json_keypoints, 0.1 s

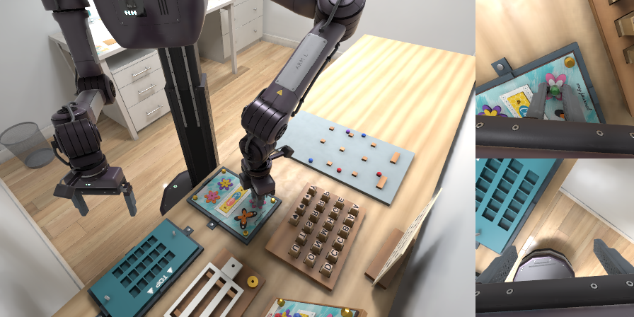R 519 -104 110, 17 -6 -98, -1 -100 6, 110. L 443 268 32, 0 0 -100, 93 37 0, 22. Base. Camera 876 243 646, -69 -4 -72, 0 100 -5
{"right": {"points": [498.3, -96.7, 228.0, 519.3, -38.6, 106.3, 518.4, -168.4, 113.6]}, "left": {"points": [443.0, 267.6, 152.1, 462.2, 275.2, 32.0, 423.3, 259.9, 32.1]}, "base": [0.0, 0.0, 0.000]}

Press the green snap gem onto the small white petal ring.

{"right": {"points": [498.3, -96.8, 227.8, 519.4, -38.8, 106.1, 518.4, -168.6, 113.4]}, "left": {"points": [442.4, 267.6, 153.0, 464.5, 276.2, 33.0, 420.0, 258.6, 33.1]}, "base": [0.1, -0.1, 0.000]}
